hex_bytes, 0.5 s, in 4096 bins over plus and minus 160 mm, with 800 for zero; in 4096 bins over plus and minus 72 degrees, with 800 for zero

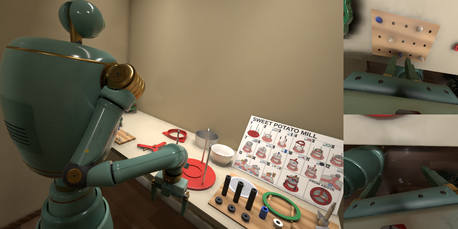R 44 509 473, 0 100 0, 91 0 -42, 110. L -307 443 923, 0 100 0, 75 -1 -66, 24. Base. Camera 508, 4 32 95, 99 -11 0

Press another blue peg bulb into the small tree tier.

8008008008008008000008017F2964800800800C8F800800800
